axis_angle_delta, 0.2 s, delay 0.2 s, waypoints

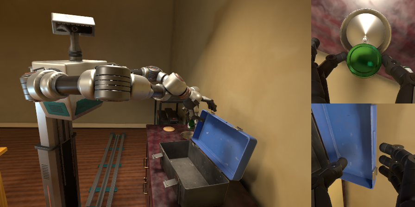R 725 46 367, 68 36 -64, 57 30 77, 55, tips 0 -37 145, 23 36 146, 0 36 146, -23 36 146. L 656 479 150, 4 -1 -100, -65 76 -4, 58, tips 0 40 144, 23 -79 145, 0 -35 147, -23 -89 140. Base. Camera 669 -831 641, -21 94 -27, 97 23 4

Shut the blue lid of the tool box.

right position: 0.9 0.4 -0.6; gripper: 5.6; thumb: 0.0 -0.1 0.0; index: 0.0 0.0 0.0; middle: 0.0 0.0 0.0; ring: 0.0 0.0 0.0
left position: -0.4 0.2 0.1; rotation: 0.49 0.20 -0.85 2.3; gripper: 4.3; thumb: 0.0 -2.4 -0.6; index: 0.0 0.0 0.0; middle: 0.0 3.5 -1.2; ring: 0.0 0.0 0.0
base: 0.0 0.0 0.0
